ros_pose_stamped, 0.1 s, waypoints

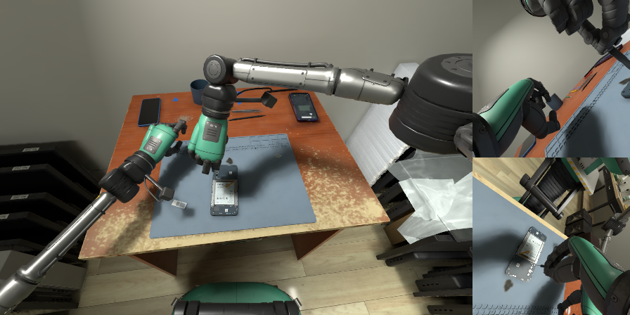R 439 60 849, 19 17 -97, -98 15 -16, 0, tips 15 36 125, 21 47 122, 4 52 123, -9 33 67, -19 34 62. L 555 163 822, 74 -24 -63, -53 37 -76, 11, tips 17 -29 106, 18 -65 108, 7 -44 74, -10 -40 66, -21 -39 60. Base. Head 0 44. Camera 149 1 1257, 60 0 -80, 0 -100 0
right_pose: {position: {x: 0.4392, y: 0.0599, z: 0.8493}, orientation: {x: -0.652, y: 0.747, z: 0.001, w: 0.128}}
right_gripper: {position: 0.0000}
right_thumb: {thumb_x: 0.0153, thumb_y: 0.0361, thumb_z: 0.1248}
right_index: {index_x: 0.0210, index_y: 0.0473, index_z: 0.1221}
right_middle: {middle_x: 0.0042, middle_y: 0.0517, middle_z: 0.1229}
right_ring: {ring_x: -0.0087, ring_y: 0.0328, ring_z: 0.0672}
right_little: {little_x: -0.0195, little_y: 0.0338, little_z: 0.0622}
left_pose: {position: {x: 0.5551, y: 0.1626, z: 0.8220}, orientation: {x: -0.460, y: 0.777, z: -0.322, w: 0.283}}
left_gripper: {position: 0.0106}
left_thumb: {thumb_x: 0.0174, thumb_y: -0.0286, thumb_z: 0.1063}
left_index: {index_x: 0.0178, index_y: -0.0648, index_z: 0.1078}
left_middle: {middle_x: 0.0065, middle_y: -0.0436, middle_z: 0.0740}
left_ring: {ring_x: -0.0096, ring_y: -0.0400, ring_z: 0.0659}
left_little: {little_x: -0.0209, little_y: -0.0392, little_z: 0.0597}
base: {forward: 0.0000, left: 0.0000, turn_left: 0.000}
head: {pan: 0.003, tilt: 0.766}

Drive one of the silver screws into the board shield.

right_pose: {position: {x: 0.4390, y: 0.0602, z: 0.8473}, orientation: {x: -0.638, y: 0.759, z: -0.007, w: 0.128}}
right_gripper: {position: 0.0010}
right_thumb: {thumb_x: 0.0148, thumb_y: 0.0410, thumb_z: 0.1235}
right_index: {index_x: 0.0208, index_y: 0.0459, index_z: 0.1209}
right_middle: {middle_x: 0.0044, middle_y: 0.0500, middle_z: 0.1225}
right_ring: {ring_x: -0.0088, ring_y: 0.0320, ring_z: 0.0678}
right_little: {little_x: -0.0190, little_y: 0.0334, little_z: 0.0625}
left_pose: {position: {x: 0.5545, y: 0.1624, z: 0.8219}, orientation: {x: -0.461, y: 0.777, z: -0.322, w: 0.281}}
left_gripper: {position: 0.0111}
left_thumb: {thumb_x: 0.0173, thumb_y: -0.0280, thumb_z: 0.1065}
left_index: {index_x: 0.0180, index_y: -0.0647, index_z: 0.1078}
left_middle: {middle_x: 0.0065, middle_y: -0.0437, middle_z: 0.0742}
left_ring: {ring_x: -0.0096, ring_y: -0.0400, ring_z: 0.0658}
left_little: {little_x: -0.0215, little_y: -0.0390, little_z: 0.0589}
base: {forward: 0.0007, left: -0.0001, turn_left: 0.000}
head: {pan: 0.004, tilt: 0.766}
